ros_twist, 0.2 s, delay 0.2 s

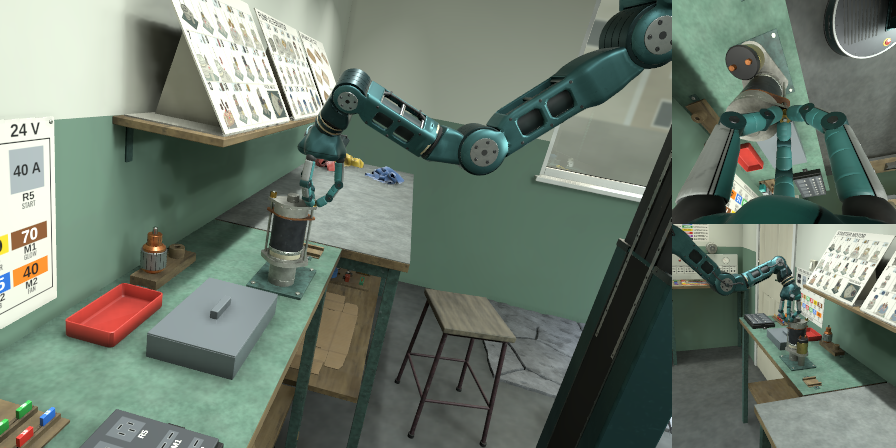R 613 55 212, 0 0 -100, -68 74 1, 7, tips 0 -11 151, 11 6 151, -10 6 151. Base. Camera 438 954 462, 12 -94 -31, -97 -19 18

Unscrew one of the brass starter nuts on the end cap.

twist: {linear: {x: 0.002, y: 0.001, z: 0.006}, angular: {x: 0.00, y: -0.03, z: 1.15}}
gripper: {position: 0.013}
thumb: {thumb_x: 0.000, thumb_y: 0.000, thumb_z: 0.000}
index: {index_x: 0.000, index_y: 0.000, index_z: 0.000}
middle: {middle_x: 0.000, middle_y: 0.000, middle_z: 0.000}
cmd_vel: {linear: {x: 0.000, y: 0.000}, angular: {z: 0.00}}
